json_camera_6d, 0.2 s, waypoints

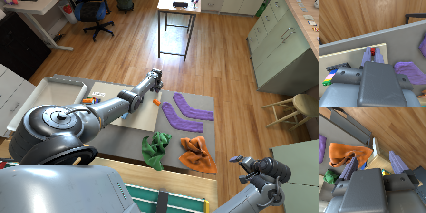R 423 326 638, 0 44 90, 60 72 -35, 94. L -24 -136 1045, 0 44 90, 83 50 -25, 14. Base. Head 53 64. Camera 910, 0 -44 -90
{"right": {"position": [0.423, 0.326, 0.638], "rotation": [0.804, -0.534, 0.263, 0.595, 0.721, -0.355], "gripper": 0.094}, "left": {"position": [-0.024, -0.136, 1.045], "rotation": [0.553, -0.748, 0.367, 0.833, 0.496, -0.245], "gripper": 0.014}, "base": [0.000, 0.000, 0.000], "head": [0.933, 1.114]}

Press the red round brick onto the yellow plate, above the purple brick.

{"right": {"position": [0.422, 0.326, 0.638], "rotation": [0.804, -0.534, 0.263, 0.595, 0.721, -0.355], "gripper": 0.094}, "left": {"position": [-0.036, -0.143, 1.025], "rotation": [0.494, -0.781, 0.383, 0.869, 0.443, -0.219], "gripper": 0.000}, "base": [0.000, 0.000, 0.000], "head": [0.933, 1.114]}
